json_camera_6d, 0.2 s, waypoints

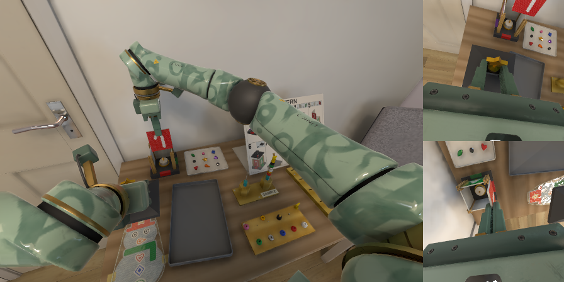R -176 -32 525, 1 79 61, 28 58 -76, 1. L -187 118 371, -18 15 97, 96 -16 21, 24. Base. Head -32 38. Camera 520, 0 -79 -62
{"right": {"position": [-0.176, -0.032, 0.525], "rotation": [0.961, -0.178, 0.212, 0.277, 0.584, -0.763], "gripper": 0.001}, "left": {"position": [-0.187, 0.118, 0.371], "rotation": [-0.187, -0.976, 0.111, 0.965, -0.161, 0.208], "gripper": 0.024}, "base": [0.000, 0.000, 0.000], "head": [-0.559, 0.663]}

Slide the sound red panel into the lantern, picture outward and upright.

{"right": {"position": [-0.191, -0.027, 0.540], "rotation": [0.957, -0.184, 0.226, 0.291, 0.588, -0.754], "gripper": 0.000}, "left": {"position": [-0.187, 0.118, 0.371], "rotation": [-0.186, -0.976, 0.110, 0.965, -0.161, 0.207], "gripper": 0.000}, "base": [0.000, 0.000, 0.000], "head": [-0.569, 0.669]}
